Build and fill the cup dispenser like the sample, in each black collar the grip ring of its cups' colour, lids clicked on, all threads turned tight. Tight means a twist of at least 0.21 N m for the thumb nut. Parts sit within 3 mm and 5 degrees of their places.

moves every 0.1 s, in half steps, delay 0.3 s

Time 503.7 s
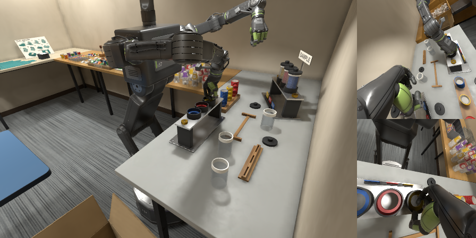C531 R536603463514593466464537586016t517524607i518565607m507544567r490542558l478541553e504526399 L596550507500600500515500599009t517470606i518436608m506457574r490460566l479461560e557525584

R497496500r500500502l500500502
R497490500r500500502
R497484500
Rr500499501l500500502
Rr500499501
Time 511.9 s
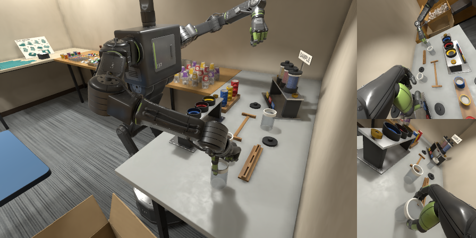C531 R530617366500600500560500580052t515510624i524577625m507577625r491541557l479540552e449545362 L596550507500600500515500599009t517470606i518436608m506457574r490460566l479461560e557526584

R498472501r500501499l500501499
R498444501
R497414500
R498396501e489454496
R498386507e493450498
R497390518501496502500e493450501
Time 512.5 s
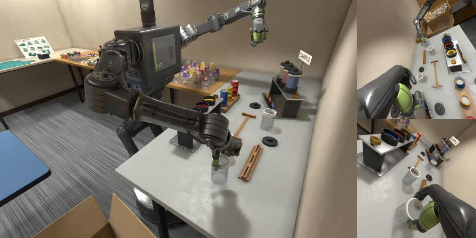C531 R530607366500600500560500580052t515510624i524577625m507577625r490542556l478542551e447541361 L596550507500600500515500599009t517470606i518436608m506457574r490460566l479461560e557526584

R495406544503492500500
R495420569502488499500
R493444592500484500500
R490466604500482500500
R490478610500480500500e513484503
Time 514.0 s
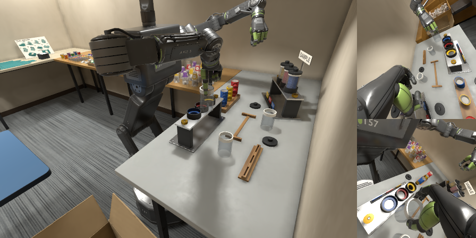C531 R525572432500600500524500597052t515510624i524577625m507577625r490542556l478542551e458521365 L596550507500600500515500599009t517470606i518436608m506457574r490460566l479461560e557526584

R493524542502494499500e533508514
R494520515e515510506
R497508503503498500500e507506502
hold
R497498500500500500500
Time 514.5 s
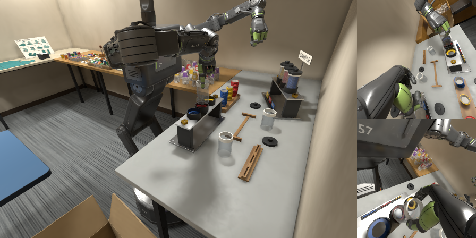C531 R523574452500600500513500599052t515510624i524577625m507577625r490542556l478542551e473518371 L596550507500600500515500599009t517470606i518436608m506457574r490460566l479461560e557526584

hold
hold
hold
hold
hold
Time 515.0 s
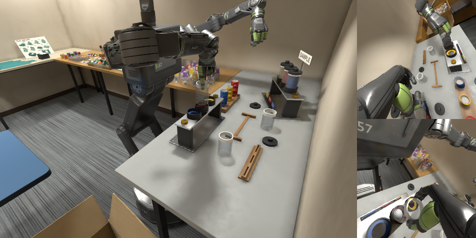C531 R523575452500600501512499599052t515510624i524577625m507577625r490542556l478542551e473518372 L596550507500600500515500599009t517470606i518436608m506457574r490460566l479461560e557526584

hold
hold
R496498498
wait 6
R493502501498500494500
R487506503497500487500
R485508504497500484500
R485508504497500484500
R490506503
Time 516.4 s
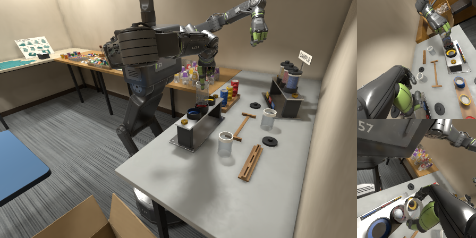C531 R522576452503600500512500599052t515510624i524577625m507577625r490542556l478542551e472518371 L596550507500600500515500599009t517470606i518436608m506457574r490460566l479461560e557526584

R493506501
R493504501
R490502500
R490500500
R492500499500500503500
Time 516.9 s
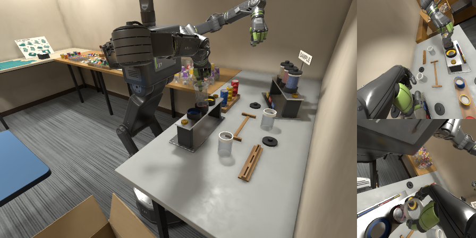C531 R521578452511599498512500599052t515510624i524577625m507577625r490542556l478542551e470518370 L596550507500600500515500599009t517470606i518436608m506457574r490460566l479461560e557526584

R502500499500500510500
R509502498502500514500
R510506500502500512500
R507508499501500507500
R503508497
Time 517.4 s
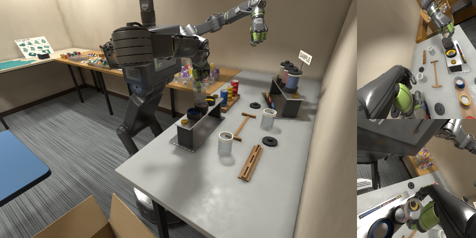C531 R520579452506600498512501599052t515510624i524577625m507577625r490542556l478542551e472519371 L595550507500600500515500599009t517470606i518436608m506457574r490460566l479461560e557526584

R502508499501500502500
R503508500501500502500
R504506499500500503500
R502504499
hold
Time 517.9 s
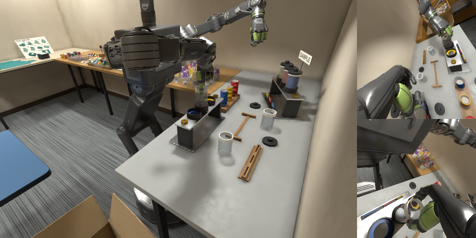C531 R522581452501600499512500599052t515510624i524577625m507577625r490542556l478542551e474522371 L596550507500600500515500599009t517470606i518436608m506457574r490460566l479461560e557526584

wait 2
Rt501512499i499494499m500494499
R497498500t501500500i500499500m500499500
Rt500498500i500502500m500502500
Rt500496500i500504500m500504500
Rt499491500i500513500m500513500r500499502l500499501
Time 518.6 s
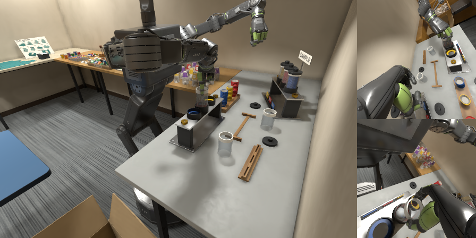C531 R523582452499600499512501599053t516509624i524577625m506577625r490542556l478542551e475522372 L596550507500600500515500599009t517470606i518436608m506457574r490460566l479461560e557526584

Rt499489500i500515500m500515500r500497503l501498505
Rt500495500i500510500m500511500r500499506l500499503
Rt500501500m500504500r500499504l501498506
R497496500r500500503
Rr500500502
R499484498r500500502l500500502
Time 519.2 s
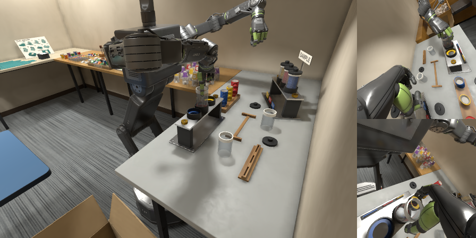C531 R523582452499600499512501599079t515499625i524592625m507593625r490540561l478540555e475522372 L596550507500600500515500599009t517470606i518436608m506457574r490460566l479461560e557526584

R499466498r500500502e497480503
R503448482r500500502e489478499
R513442453r500500502e477486491
R524446428e475496489
R529462413e478504489
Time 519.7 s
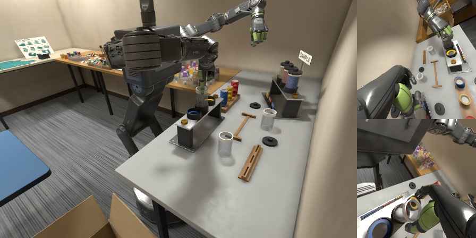C531 R523577452500600499512501599076t515501625i524592625m507592625r490540564l479539559e473519372 L596550507500600500515500599009t517470606i518436608m506457574r490460566l479461560e557526584

R534486407e484514490
R534510407e494524492
R531532412500500500500e496530493
R528550417e501534494
R524562426e509538498
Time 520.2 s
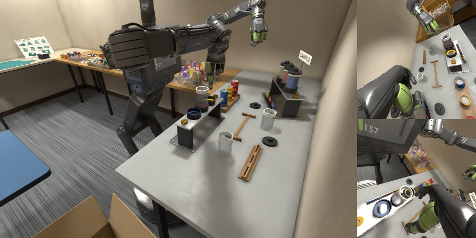C531 R532568431500600500512500599076t515501625i524592625m507592625r490540566l479539559e467521368 L596550507500600500515500599009t517470606i518436608m506457574r490460566l479461560e557526584

R523568434e510542500
R520570442e515538503
R516566453e517534504
R510562468e513534503
R505558481e505530503
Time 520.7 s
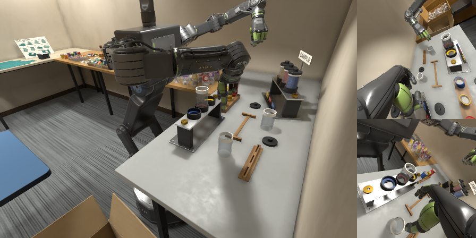C531 R539582412500600500512500599076t515501625i524592625m507592625r490540566l479539559e468529367 L596550507500600500515500599009t517470606i518436608m506457574r490460566l479461560e557526584

R500556490e505528503
R497548497e505524503
R497534500
R498516501
hold
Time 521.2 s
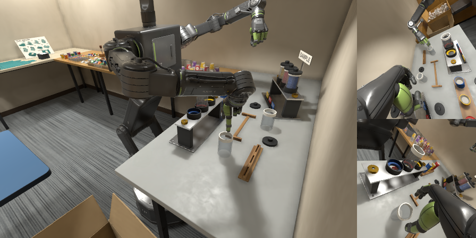C531 R542600404500600500512500599076t515501625i524592625m507592625r490540566l479539559e471539368 L596550507500600500515500599009t517470606i518436608m506457574r490460566l479461560e557526584

R497498500
hold
hold
R498516504
R501534507503500500500
R501542507
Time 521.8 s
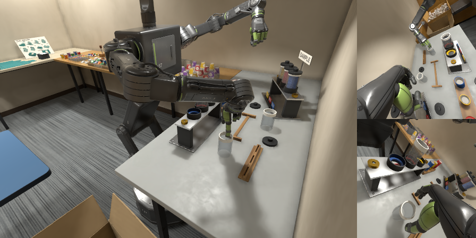C531 R543604404500600500512500599076t515501625i524592625m507592625r490540566l479539559e471540368 L596550507500600500515500599009t517470606i518436608m506457574r490460566l479461560e557526584

R500540503
R498536501
R497530500
R497516500
hold
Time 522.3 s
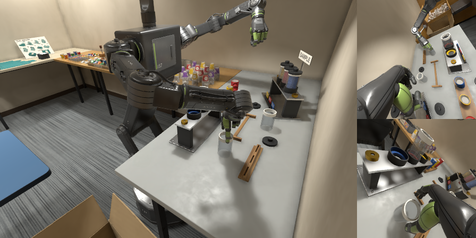C531 R543614405500600501512499599076t515501625i524592625m507592625r490540566l479539559e472546370 L596550507500600500515500599009t517470606i518436608m506457574r490460566l479461560e557526584

hold
R497498500
Rt500504500i500495500m500495500
hold
Rt500504500i500495500m500495500
Rt500504500i500495500m500495500
Rt500504500i500495500m500495500
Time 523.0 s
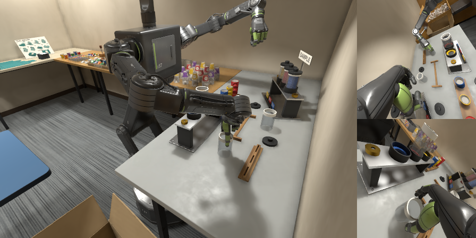C531 R543617405500600501512499599072t515503625i524590625m507590626r490540566l479539559e473548370 L596550507500600500515500599009t517470606i518436608m506457574r490460566l479461560e557526584

Rt500504500i500495500m500495500
Rt500504500i500495500m500495500
Rt500504500i500495500m500495500
Rt500504500i500495500m500495500
Rt500499500i499500500m500499500
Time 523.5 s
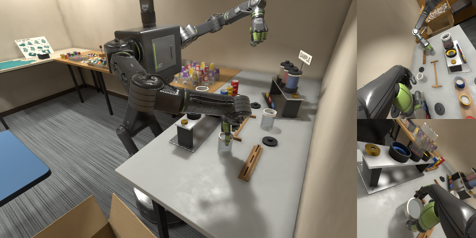C531 R543617405500600501512499599059t515509625i524582625m506583626r490540566l479539559e473548370 L596550507500600500515500599009t517470606i518436608m506457574r490460566l479461560e557526584

Rt500508500i499497500m500497499r500500499l500500499
Rt501517498i499493499m500493498r500500497l500500497
Rt501524497i499490499m500490498l501500497
Rt501522497m500490498r500500497
Rt501523496i499487498m499487497r500500497l501501498
Rl501501498
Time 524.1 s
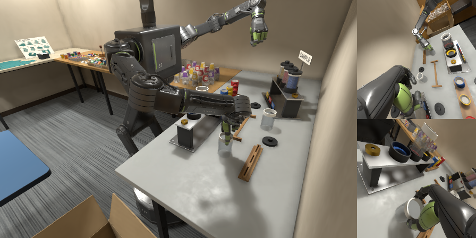C531 R543617405500600501512499599053t515512625i524579625m506579625r490540564l478539558e473548370 L596550507500600500515500599009t517470606i518436608m506457574r490460566l479461560e557526584

Rr500500497l500500498
R497494500m500488497r500500497l500500498e507490502
R497474500
R499448498i499488498r500501498l500501498
R497422500
R497398500
R497388500r499501499l500501499e495444494
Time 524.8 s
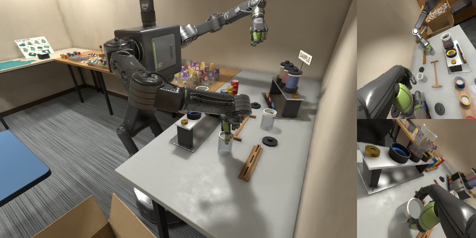C531 R543614405500600501512499599052t515512624i524578625m506579625r490540559l479540553e472545370 L596550507500600500515500599009t517470606i518436608m506457574r490460566l479461560e556526584

R497388500e499438498
R497390500
R497392500r500501499
R499390498
R497388500e506448511
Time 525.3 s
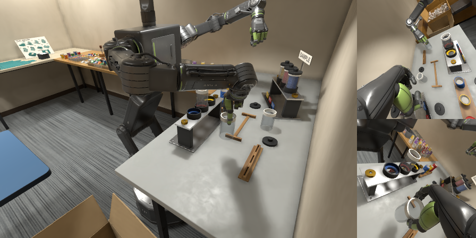C531 R543586405500600501512499599052t515512624i524578625m506579625r490541557l478542552e470531368 L596550507500600500515500599009t517470606i518436608m506457574r490460566l479461560e556526584

R495392509500498500500e509446514
R494396524500494500500e514452517
R491408549500488500500e518454522
R488426570500484500500
R485448588500478500500
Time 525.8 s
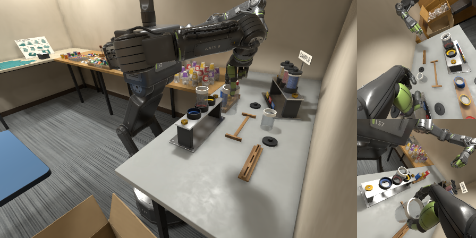C531 R543557407500600501511499599052t515512624i524578625m506579625r490542556l478542551e471517371 L596550507500600500515500599009t517470606i518436608m506457574r490460566l479461560e557526584

R482464598500476500500
R482478603500474500500
R482484606500474500500e543482537
R482492606502474499500e543482540
R482500606502474499500e544490541
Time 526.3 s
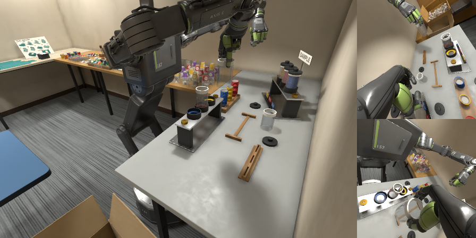C531 R540542425500600500495500600052t515512624i524578625m506579625r490542556l478542551e477511376 L596550507500600500515500599009t517470606i518436608m506457574r490460566l479461560e557526584

R482514603503476500500e549500543
R484530597501478502500e549508543
R486558574500482500500e541522531
R488584551502486499500e532538517
R492598525e521546503
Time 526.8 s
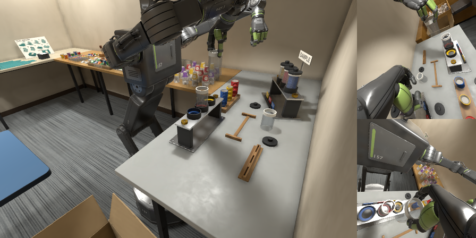C531 R535543457500600501469499595052t515512624i524578625m506579625r490542556l478542551e491508389 L596550507500600500515500599009t517470606i518436608m506457574r490460566l479461560e557526584

R495600507502498499500
R496588501
R497568500
R497538500
R497514500
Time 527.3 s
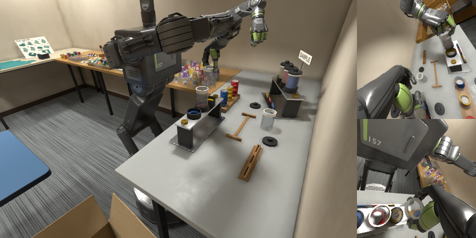C531 R534565467500600501461499592052t515512624i524578625m506579625r490542556l478542551e496517390 L596550507500600500515500599009t517470606i518436608m506457574r490460566l479461560e557526584

hold
hold
hold
hold
hold
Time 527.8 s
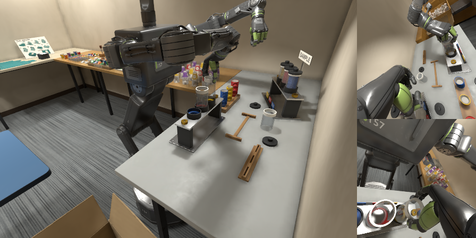C531 R534575467500600501461499592052t515512624i524578625m506579625r490542556l478542551e497523390 L596550507500600500515500599009t517470606i518436608m506457574r490460566l479461560e557526584

hold
R492502499502500493500e496498495
R486508499505500488500e487500485
R483510496506500485500
R485508497505500488500
R489508499504500492500
R494508499
